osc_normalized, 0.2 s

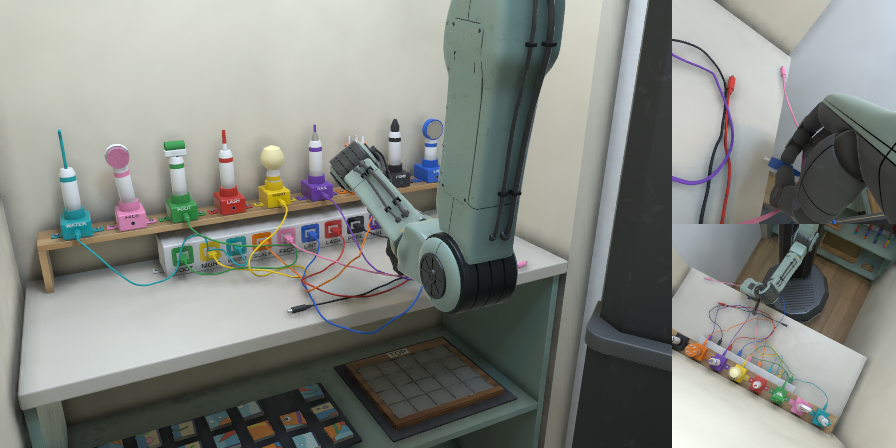R 303 -308 45, -3 1 -100, -69 -72 2, 0, tips 22 46 128, 24 69 131, 8 54 76, -14 52 68. Base. Camera -127 633 533, 51 -79 -35, -84 -54 -2

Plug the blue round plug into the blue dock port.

[0.031, -0.047, 0.021, -0.003, -0.041, 0.006, 1.00, 0.000, 0.000, 0.000, 0.000, 0.000, 0.000, 0.000, 0.000, 0.000, 0.000, 0.000, 0.000, 0.000, 0.000, 0.000]
